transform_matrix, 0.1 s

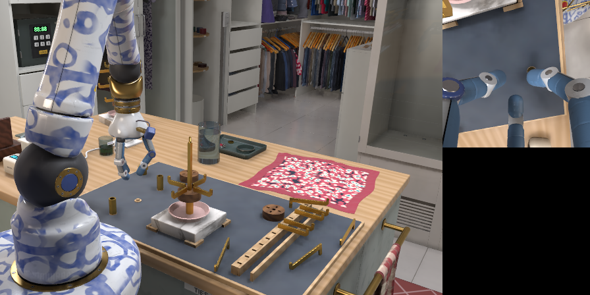R 385 147 132, -1 -3 -100, -72 70 -1, 26, tips 0 -21 146, 19 11 147, -18 10 146. Base. Camera -376 -604 572, 79 51 -34, 55 -83 3
matrix: -0.695 -0.719 -0.012 0.385 -0.718 0.695 -0.027 0.147 0.028 -0.010 -1.000 0.132; gripper: 0.026; thumb: 0.000 -0.021 0.146; index: 0.019 0.011 0.147; middle: -0.018 0.010 0.146
base: 0.000 0.000 0.000

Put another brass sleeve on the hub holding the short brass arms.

matrix: -0.637 -0.771 -0.001 0.367 -0.771 0.637 -0.002 0.182 0.003 0.000 -1.000 0.107; thumb: 0.000 -0.020 0.147; middle: -0.019 0.009 0.146
